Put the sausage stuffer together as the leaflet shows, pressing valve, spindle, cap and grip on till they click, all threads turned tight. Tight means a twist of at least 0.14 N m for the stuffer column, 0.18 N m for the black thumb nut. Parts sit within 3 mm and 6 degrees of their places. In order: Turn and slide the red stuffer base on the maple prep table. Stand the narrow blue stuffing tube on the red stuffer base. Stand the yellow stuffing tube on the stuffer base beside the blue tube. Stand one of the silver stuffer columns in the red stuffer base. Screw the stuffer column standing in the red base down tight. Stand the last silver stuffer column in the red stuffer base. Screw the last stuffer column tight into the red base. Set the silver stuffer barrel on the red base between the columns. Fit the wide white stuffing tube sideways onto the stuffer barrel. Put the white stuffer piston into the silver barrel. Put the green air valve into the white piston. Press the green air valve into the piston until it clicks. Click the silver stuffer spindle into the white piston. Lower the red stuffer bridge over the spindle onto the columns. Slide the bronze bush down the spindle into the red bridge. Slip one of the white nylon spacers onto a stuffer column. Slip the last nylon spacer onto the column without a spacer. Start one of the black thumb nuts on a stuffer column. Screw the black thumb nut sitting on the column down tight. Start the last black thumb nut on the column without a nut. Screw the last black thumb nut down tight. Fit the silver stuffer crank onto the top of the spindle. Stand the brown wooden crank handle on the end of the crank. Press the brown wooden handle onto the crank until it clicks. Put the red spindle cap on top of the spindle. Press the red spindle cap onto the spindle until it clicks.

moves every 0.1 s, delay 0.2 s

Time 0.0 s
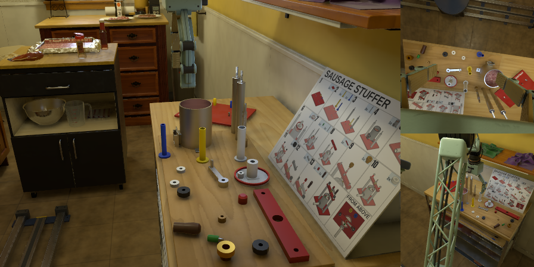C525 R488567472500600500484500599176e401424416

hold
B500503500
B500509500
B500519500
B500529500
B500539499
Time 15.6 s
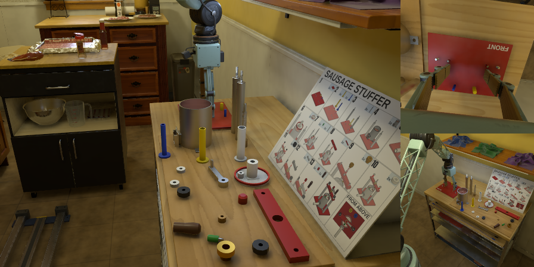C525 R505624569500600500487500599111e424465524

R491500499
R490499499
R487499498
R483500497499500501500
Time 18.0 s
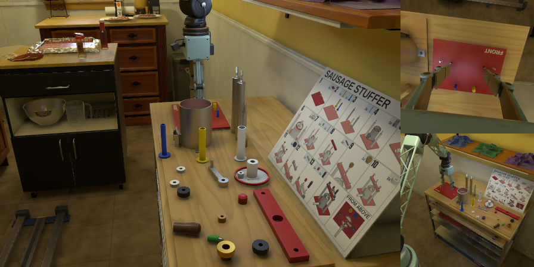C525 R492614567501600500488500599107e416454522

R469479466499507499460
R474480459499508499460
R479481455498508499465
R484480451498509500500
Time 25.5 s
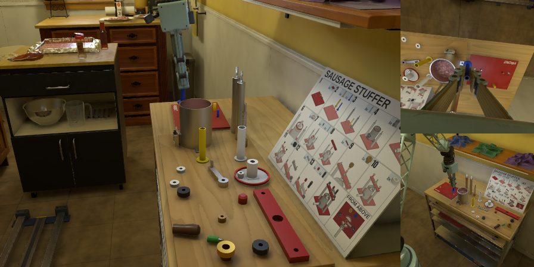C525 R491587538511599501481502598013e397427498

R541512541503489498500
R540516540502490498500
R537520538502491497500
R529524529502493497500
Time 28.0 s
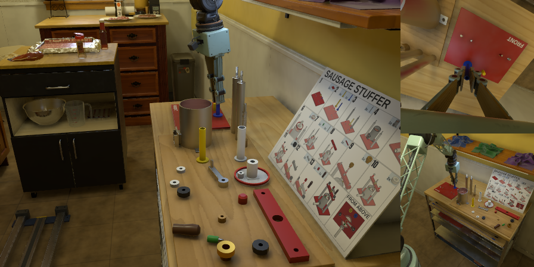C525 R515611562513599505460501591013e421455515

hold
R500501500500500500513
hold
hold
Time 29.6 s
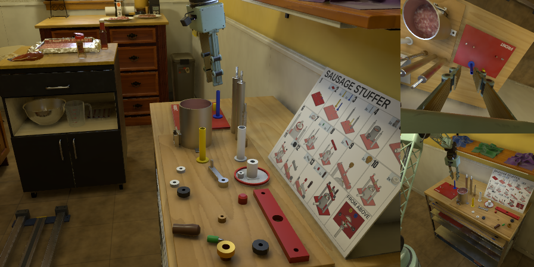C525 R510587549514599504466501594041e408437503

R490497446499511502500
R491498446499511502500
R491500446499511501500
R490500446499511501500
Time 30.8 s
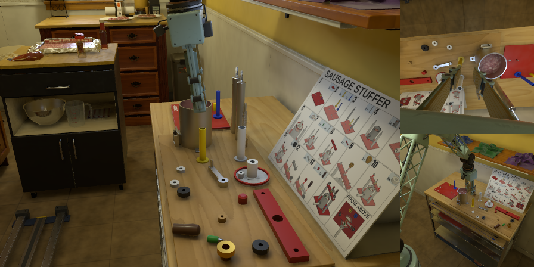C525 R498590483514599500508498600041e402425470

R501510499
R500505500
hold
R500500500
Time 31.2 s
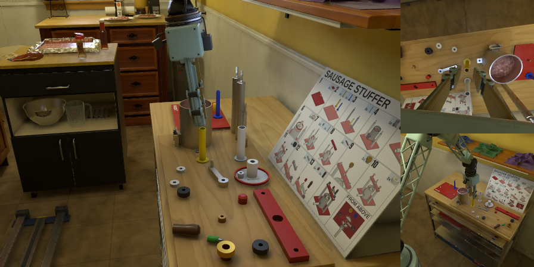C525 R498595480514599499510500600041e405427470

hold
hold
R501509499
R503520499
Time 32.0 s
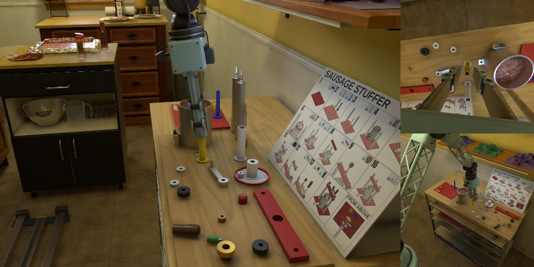C525 R499607479513599498511500599041e413433471

R501506500
hold
hold
R500500500500500500474
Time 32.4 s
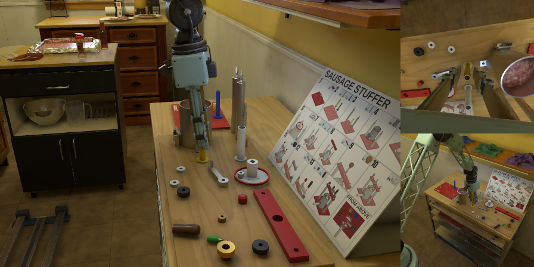C525 R500612479513599498511500599041e416436472

hold
hold
hold
hold
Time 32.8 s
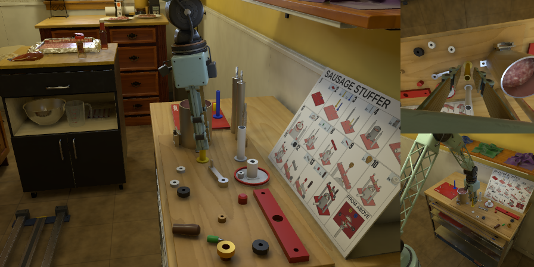C525 R500612479513599498511500599024e416436472

hold
R500498500
R500491500500500499496
R500480501501500498500
R500465502501499497500
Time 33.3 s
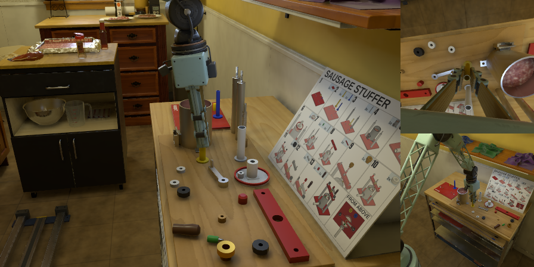C525 R500611479513599498511500599017e415435471

R500452504501499496500
R499445509500498495500
R499445515500497495500
R499449524500496496500
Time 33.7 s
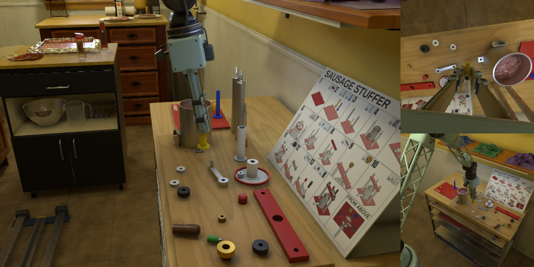C525 R500592481520598500509498600017e402424471

R499455532501494497500
R498463541501492497500
R497470548501492498500
R497479553501491499500
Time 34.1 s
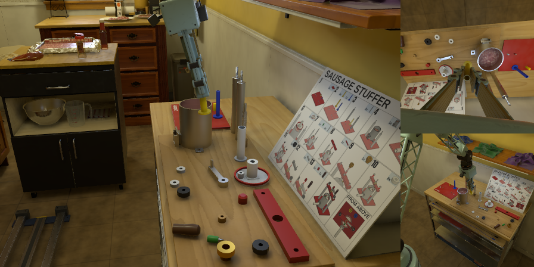C525 R500574492525597501502498600017e388416474

R497487556501491500500
R496495557501490501500
R496498559501490501500
R496501558501490501500
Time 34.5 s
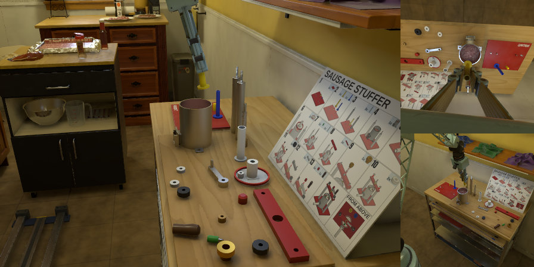C525 R499566514526596504490499599017e385416484

R497501558501491501500
R497502558501491501500
R498503559501491501500
R499505558501491501500
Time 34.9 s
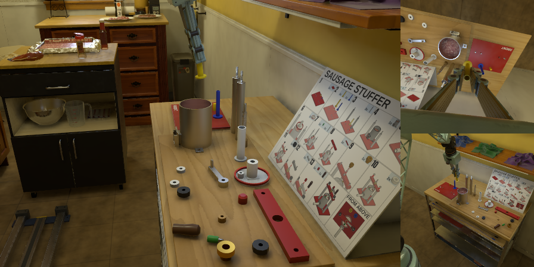C525 R497566539524597506477500597017e387420495

R502509557501491501500
R506515555502492501500
R510521552502493501500
R518530540501496501500
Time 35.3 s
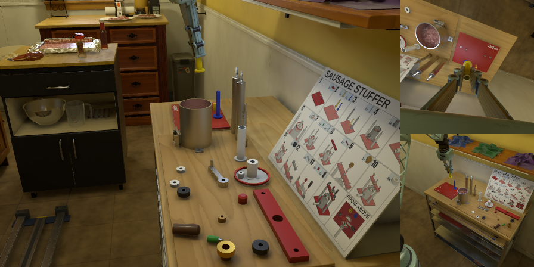C525 R498568563521597507464501593017e393427508

R524539526500498502500
R527548514500499502500
R525551506500499502500
R519547502500500502500
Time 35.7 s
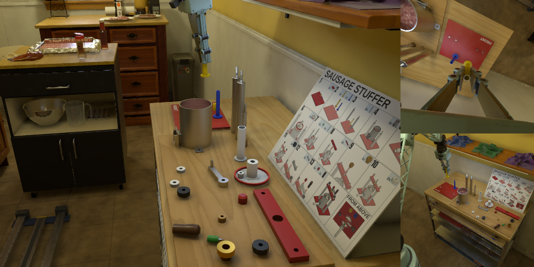C525 R506581578517598507460500591017e406443519

R512539500500500501500
R505527499500500500500
R502516499
R501509499
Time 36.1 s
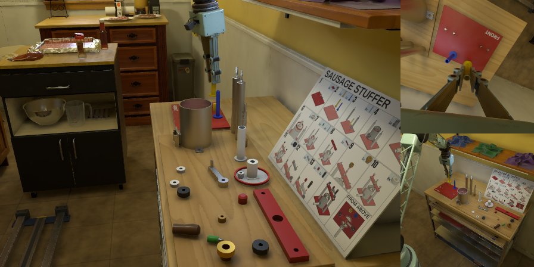C525 R512599580512599506459500591017e416454523

R500506499
R500504499
hold
hold
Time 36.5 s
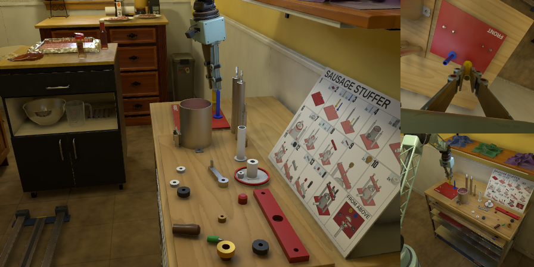C525 R513603579513599506459500591017e416455523

hold
R501501500499500501500
R501502499498500501500
R501503500
R500503500
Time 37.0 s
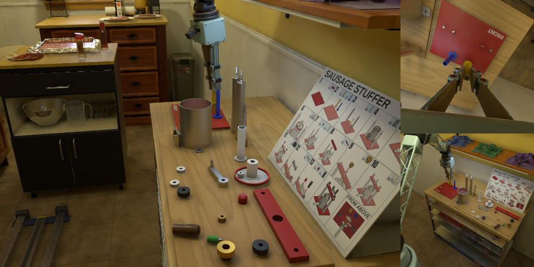C525 R513603579512599505459500591017e417456524

R500504500
R499506499
R499508500
R500510500
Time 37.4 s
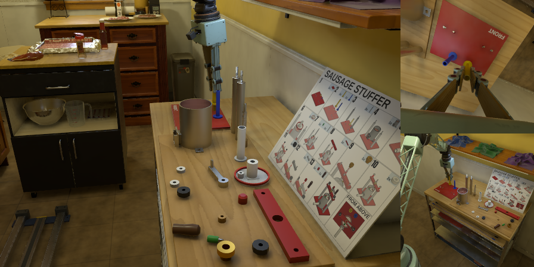C525 R513605579512599504459501591017e418457524

R501512500
R500512500
R500508500
R500505500
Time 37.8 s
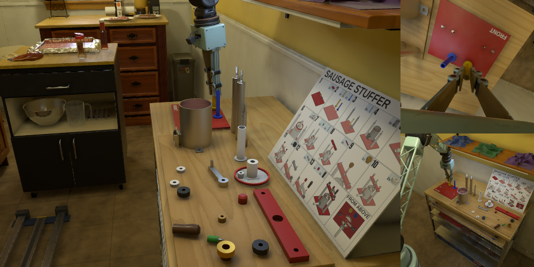C525 R513610579512599504459501591017e419459525

hold
hold
R500501500500500500513
hold
hold
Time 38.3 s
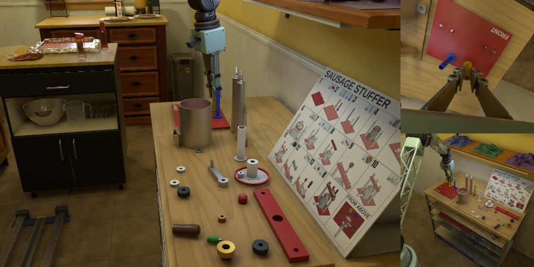C525 R513611579512599504459501591017e419460525

hold
hold
hold
R500495500
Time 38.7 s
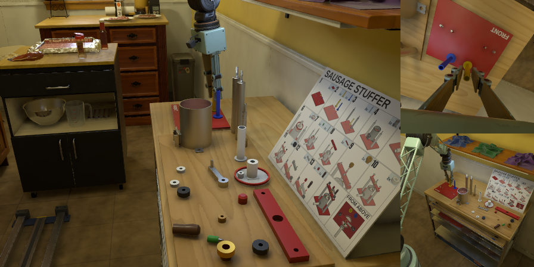C525 R513611579512599504459501591031e419460525

R498486499
R497474498
R495463498
R493458496498496499515
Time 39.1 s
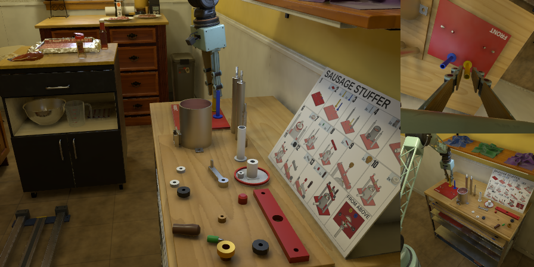C525 R512606579513599505459501591031e417457524

R490459492494487498500
R487467486489477497500
R483475478484470498500
R481481474481466499500
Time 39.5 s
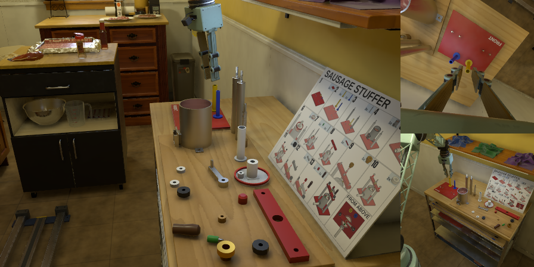C525 R508589575515599500444509582044e408446521

R482486473479464500500
R486489471478464501500
R492490471477465502500
R501489471476466502500
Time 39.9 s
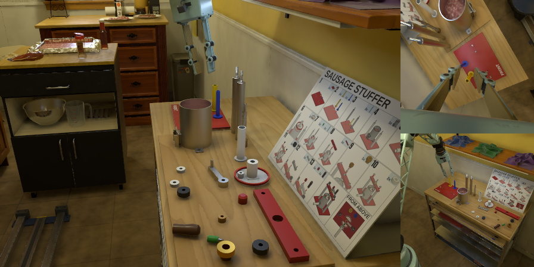C525 R501582564521596483412526539046e400439521

R512488473475466502500
R520489474474467503500
R527491477473468504500
R531495477474470504500
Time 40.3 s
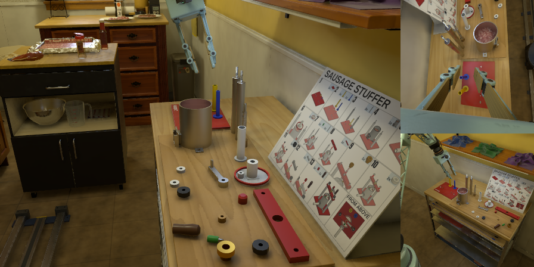C525 R504577552531589465405526482046e398438523

R532501476475473504500
R527507478479479504500
R518510485485487503500
R510509491491494501500
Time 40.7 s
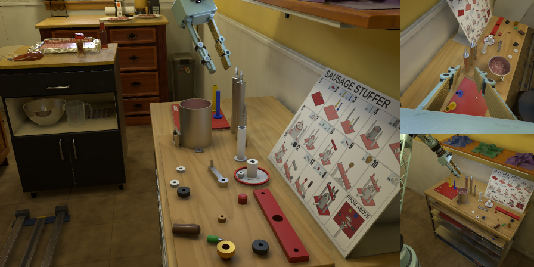C525 R517577542540578452419506442046e403444526

R506508495
R503506497
hold
hold
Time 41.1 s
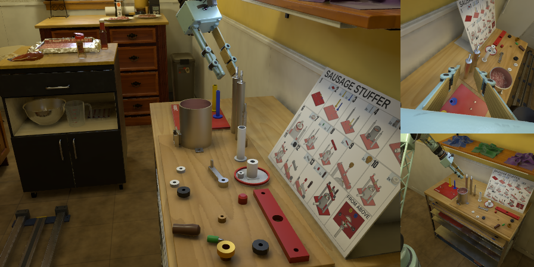C525 R519580539541575448422500437046e406448528

hold
R504507495
R508515489500499500500
R514524483
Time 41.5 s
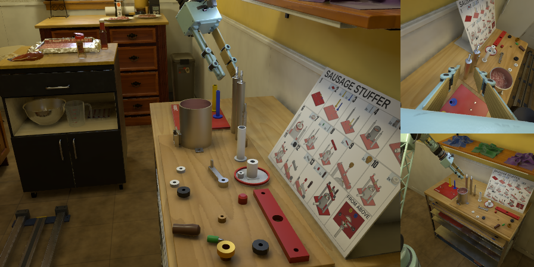C525 R520581538542574448422500437046e407448528

R515526480
R513521485
R508513491
R503504497
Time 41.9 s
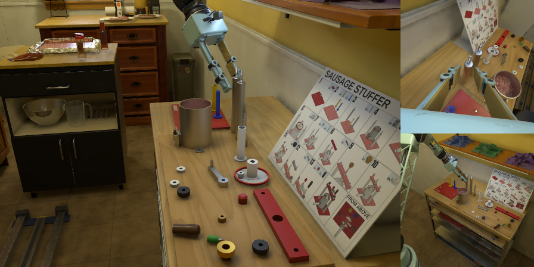C525 R526591531542574448422499437046e413453526

R501502499
hold
R499499500500500500460
R500500500500500500460
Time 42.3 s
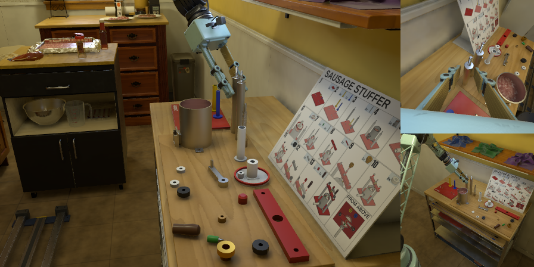C525 R526592530542574448422500437046e414454525

R500500500500500500460
R500500500500500500467
hold
hold
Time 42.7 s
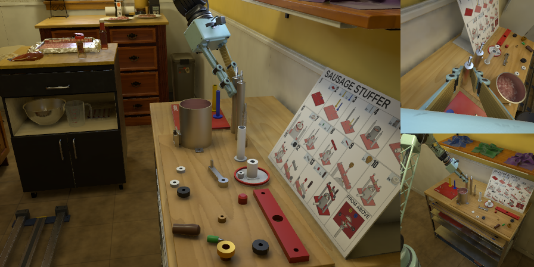C525 R526592530542574448422500437024e414454525

R500499500
R500492500
R499483501
R496473504500498499500
R490469508500496498500
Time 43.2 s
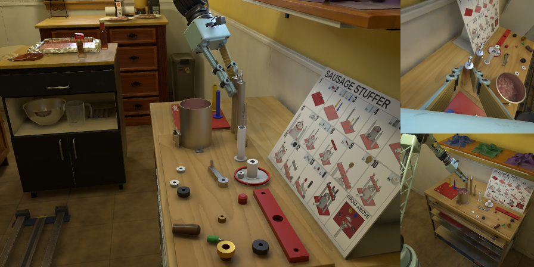C525 R526590530542574448423500437024e412452525

R476472517500492499500
R464477526499488500500
R456485531498486501500
R455492533497485502500
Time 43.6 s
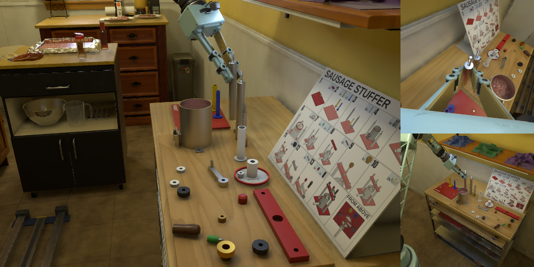C525 R520578536548574453429502430024e400440524

R456497536498484503500
R458498539499483503500
R462498542500482503500
R468499547500482502500
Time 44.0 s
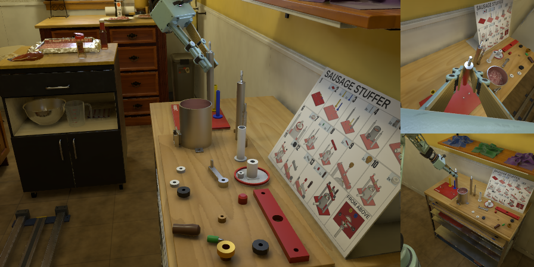C525 R501575551558572463448499415024e385431527

R477499551501484501500
R484499554502485501500
R490503556503485501500
R494509554503486500500
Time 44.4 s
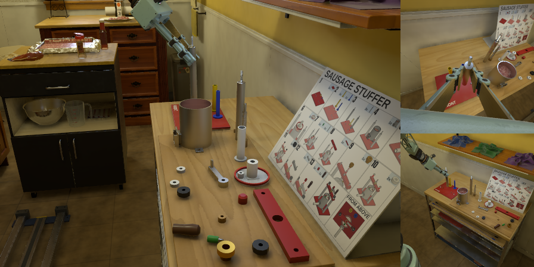C525 R489575571565573479471498404024e376428531

R498519540502490500500
R499524524501493501500
R501520511501496501500
R501513503500498501500
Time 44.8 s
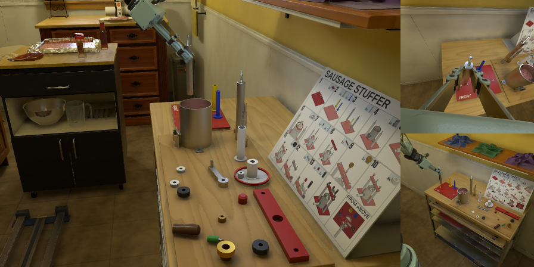C525 R486580591567574491487500401024e377433538

R501508500
R501505500
R500502500
hold
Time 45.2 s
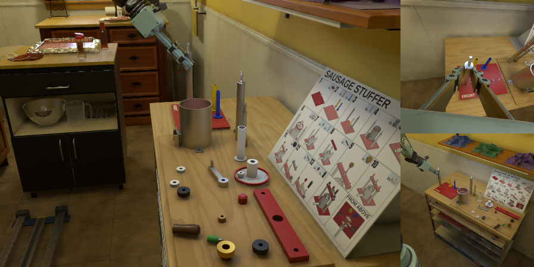C525 R487586592566574493489500401024e379435539

hold
hold
R501501499
R501502499
R501503499
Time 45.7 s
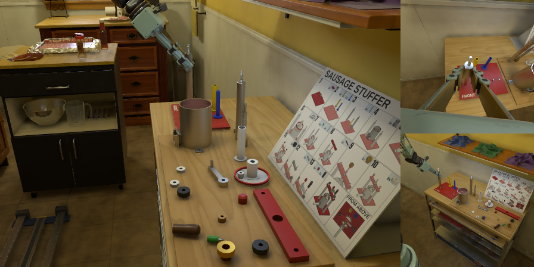C525 R487587592566574493489500401024e379435540

R499503500
R499505500
R500506500
R500505500
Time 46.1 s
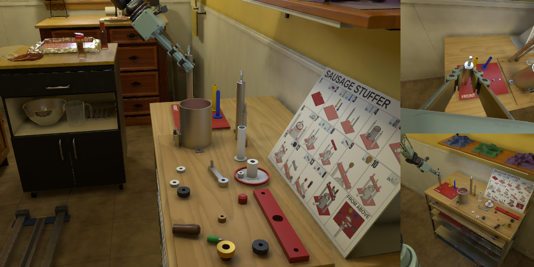C525 R487588592566574493489500401024e379436540

R500503500
hold
hold
R500501500500500500514
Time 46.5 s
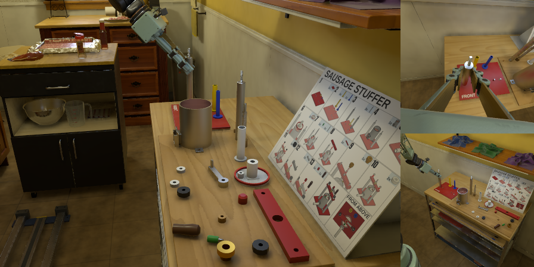C525 R487590592567574493489500401024e380437541

hold
hold
hold
hold
hold
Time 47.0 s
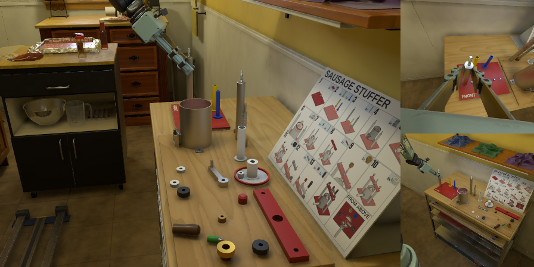C525 R487590592567574493489500401038e380437541

R500499499499499502516
R501497499498497505500
R502496500498496508500
R501496500498495510500
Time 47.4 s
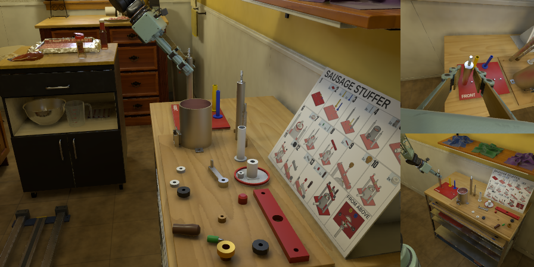C525 R487590592565575492490498400053e380436540

R501496500497495511500
R502496500498494511500
R501497501498494512500
R501497499498494512500
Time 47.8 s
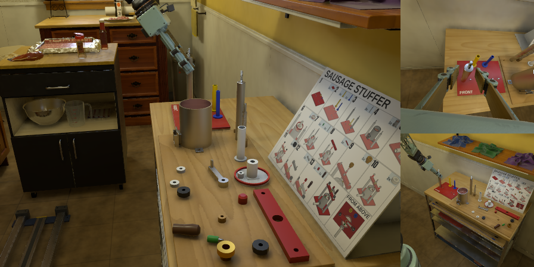C525 R487588592555584494498494400054e383435536

R501496500498493512500
R502497500498492513500
R502496500498492515500
R502497500499491516500
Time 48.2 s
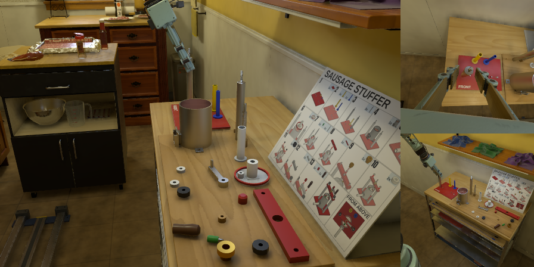C525 R488586592538592495510491401054e387436532

R502496500499489517500
R502495499500488519500
R502494500501489519500
R502495500501491515500
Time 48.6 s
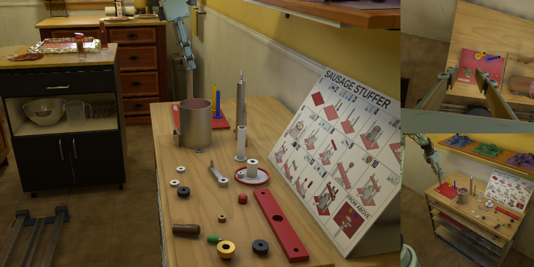C525 R489584592515599498527494404054e396441530

R501496500501494509500
hold
R500500498500500501500
hold
